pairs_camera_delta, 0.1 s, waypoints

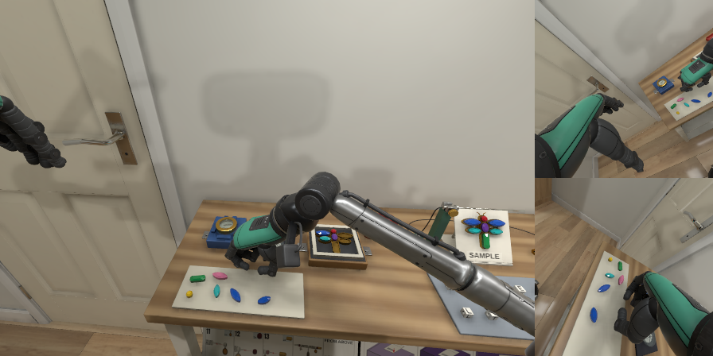R -25 181 476, 2 85 53, -95 -15 28, 7, tips 17 31 107, 18 63 108, 7 44 74, -10 40 66, -21 39 59. L -277 6 260, 1 85 52, -7 52 -85, 96, tips 15 12 123, 21 -106 124, 4 -106 125, -13 -107 122, -28 -104 102. Base. Camera 435, -1 -85 -52

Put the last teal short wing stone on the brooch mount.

R: position x=-53 y=+23 z=-26 rotation rx=-0.7 ry=-22.3 rz=-13.4 grip=-1 thumb thumb_x=+0 thumb_y=+0 thumb_z=+0 index index_x=+0 index_y=+0 index_z=+0 middle middle_x=+0 middle_y=+0 middle_z=-1 ring ring_x=+0 ring_y=+0 ring_z=+0 little little_x=+0 little_y=+0 little_z=+0 | L: position x=+0 y=+0 z=+1 rotation rx=+0.0 ry=+0.0 rz=-0.1 | base forward=+0 left=+0 turn_left=+0.0
